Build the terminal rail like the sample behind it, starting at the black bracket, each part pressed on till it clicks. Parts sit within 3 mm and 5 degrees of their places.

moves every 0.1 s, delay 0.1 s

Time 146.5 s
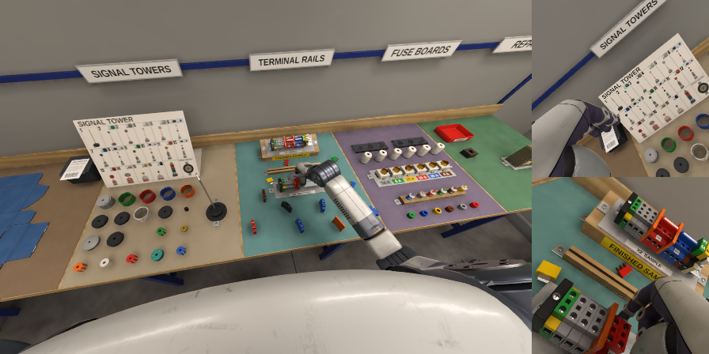C554 R538662361492600500484499599030t515516624i515577626m506545563r490543556l478542551e589625267 L364544295500600500514500401096t515512623i521394624m504394625r487393622l472396602e361553213 E491554

Rt500503500i500497500
Rt500499500i500501500r500499500
Rt500497500i500503500r500499500
Rt500495500i500505500
Rt500493500i500507500m500499505r500500503l500498503
Rt500496500i500504500m500500506r500499504l500499503
Rm500500506r500499508l501498506
R500498500m500500506l501500504
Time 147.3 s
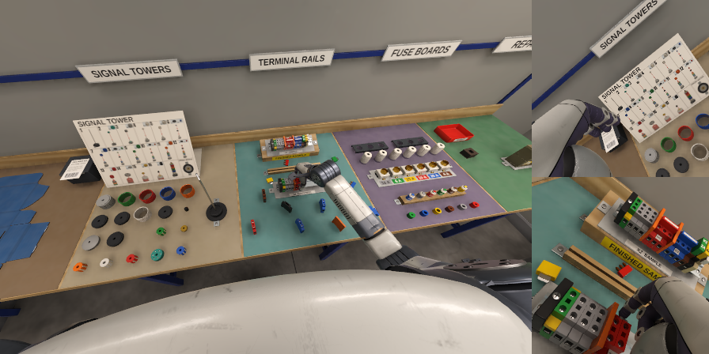C554 R538662361492600500484499599040t515509624i515584626m506544568r490541560l478541554e589625267 L364544295500600500514500401096t515512623i521394624m504394625r487393622l472396602e361553213 E491554

R500492500m500499505l500500503
R500484502r500500502l500500502
R499477509501500503500
R498477516503500506500r500500501
R498485519503500508500
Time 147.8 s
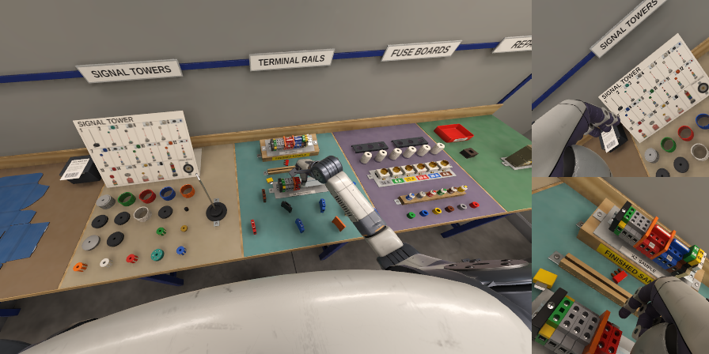C554 R537654364489599501484497599040t515509624i515584626m506543574r490540566l478540558e589623270 L364544295500600500514500401096t515512623i521394624m504394625r487393622l472396602e361553214 E491554

R498495518503501508500l501499501
R499503512502501505500
R499507505502500502500
R499508502501500501500
R500509500
